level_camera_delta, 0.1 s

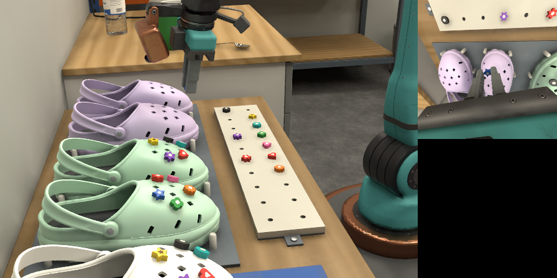R -49 326 979, -16 98 12, 28 17 -94, 16. Camera 446, -1 41 91, 100 3 0

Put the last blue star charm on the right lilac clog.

R451495454507490507484
